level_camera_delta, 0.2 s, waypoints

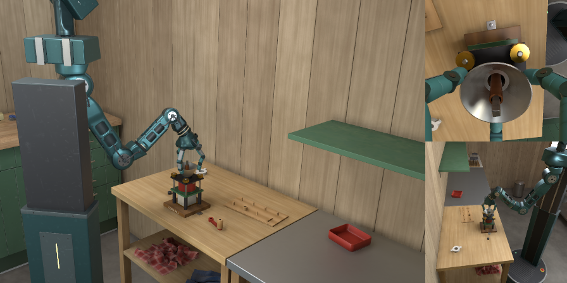R -93 724 1751, 0 100 -1, -100 0 -8, 78, tips 0 -50 153, 40 23 151, -40 23 151. Base. Camera 1766, 1 33 95, 100 -2 0

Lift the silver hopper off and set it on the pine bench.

R500499500500500500486t500505499i495497501m505497501 B500500500
